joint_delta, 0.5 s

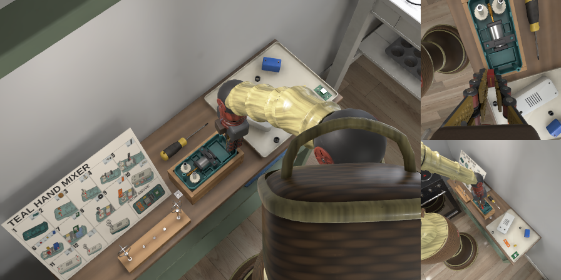R joints -14 -5 38 107 -1 40 -82, 463 106 204, 1 -1 -100, 99 13 1, 12. Torso joints 312. Base. Camera -38 339 1439, 39 -13 -91, -33 -94 -1

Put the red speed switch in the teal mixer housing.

R398537527489515447447497 B500500500
